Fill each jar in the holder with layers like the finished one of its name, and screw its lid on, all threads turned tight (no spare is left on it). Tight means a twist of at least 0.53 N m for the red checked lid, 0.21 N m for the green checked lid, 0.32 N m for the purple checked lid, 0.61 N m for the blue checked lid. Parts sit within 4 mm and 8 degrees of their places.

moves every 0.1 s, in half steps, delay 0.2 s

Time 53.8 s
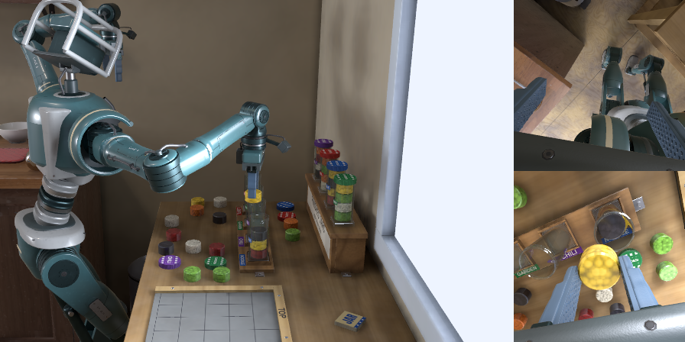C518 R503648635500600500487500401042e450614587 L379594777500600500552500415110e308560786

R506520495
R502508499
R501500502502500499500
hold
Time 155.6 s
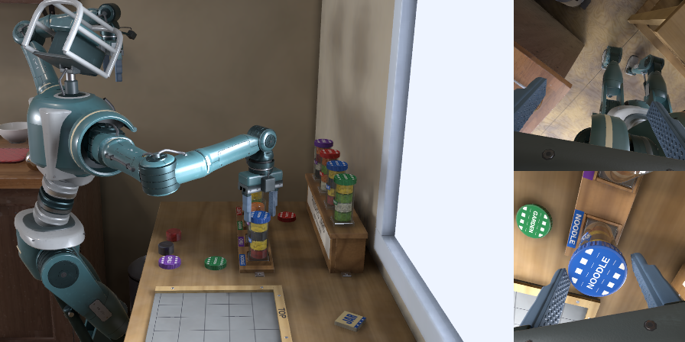C518 R506662630500600500584500554067e447616585 L380594777499600500552500415110e309560786

R500500500499420498500
R500500500499400498500
R498500501499396498500
R500500500499396498500
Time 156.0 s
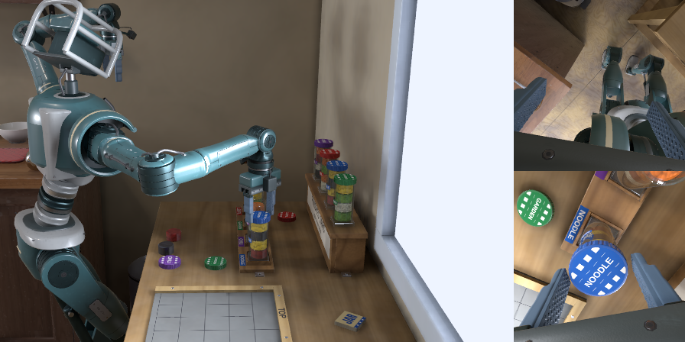C518 R506661630500600500566500576067e447616584 L379594777499600500552500415110e309560786

R500500500499394498500
R500500500500394500500
R500500500500402500500
R500500500500438500500
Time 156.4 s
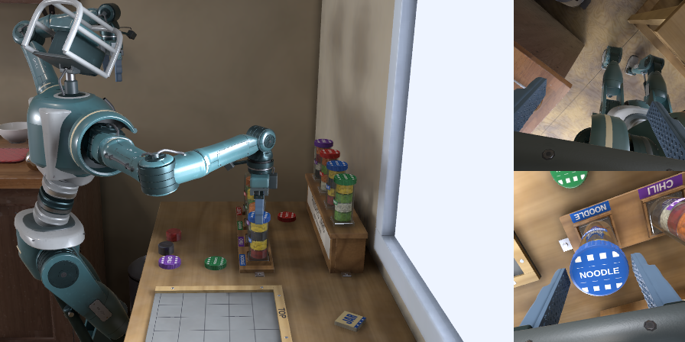C518 R506661630500600500496500600067e447616584 L379594777499600500552500415110e309560786

hold
R500500500500496500500
hold
hold
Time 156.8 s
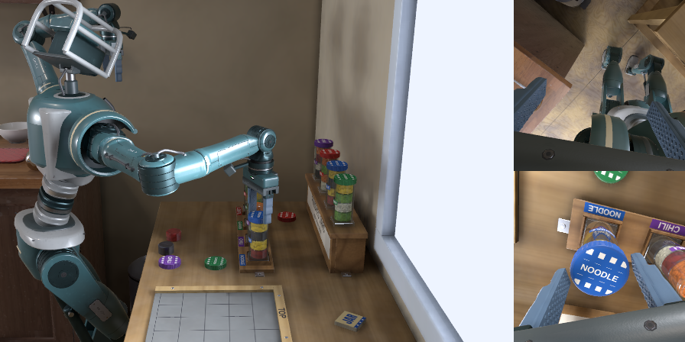C518 R506661630500600500451500587067e447616584 L379594777499600500552500415110e309560786

R500500500500502500460
R500500500500500500460
R500500500500500500460
R500500500500500500460
